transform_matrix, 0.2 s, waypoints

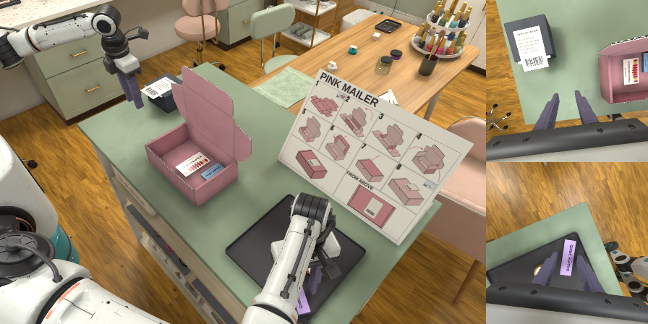R 416 -491 24, -9 -11 -99, -80 60 0, 49. L 524 226 136, 4 0 -100, -8 -100 0, 40. Base. Camera 107 -594 776, 51 45 -74, 66 -75 0
right matrix: -0.590 -0.803 -0.085 0.416 -0.795 0.596 -0.111 -0.491 0.140 0.002 -0.990 0.024; gripper: 0.049
left matrix: 0.996 -0.084 0.043 0.524 -0.084 -0.996 -0.001 0.226 0.043 -0.003 -0.999 0.136; gripper: 0.040
base: 0.000 0.000 0.000

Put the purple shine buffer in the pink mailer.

right matrix: -0.590 -0.803 -0.082 0.416 -0.796 0.595 -0.112 -0.490 0.139 0.000 -0.990 0.018
